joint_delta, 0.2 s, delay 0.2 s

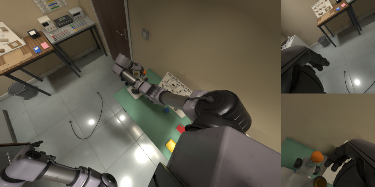R joints 33 12 62 -22 -110 108, 509 -470 357, 1 5 -100, -52 -85 -4, 60, tips 15 10 124, 24 84 126, 5 86 125, -14 85 121, -36 84 110. L joints 26 -2 108 -2 -96 -1, 565 262 487, 0 0 -100, -100 0 0, 96, tips 15 12 123, 26 -105 124, 5 -106 125, -16 -106 122, -40 -102 103. Torso joints 747. Base. Head -57 66. Camera 192 -50 1057, 22 -35 -91, -84 -54 0

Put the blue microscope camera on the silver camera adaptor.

R414568661648550280501t500500500i500500500m500500500r500500500l500500500 L500500500499500500500 B500500500
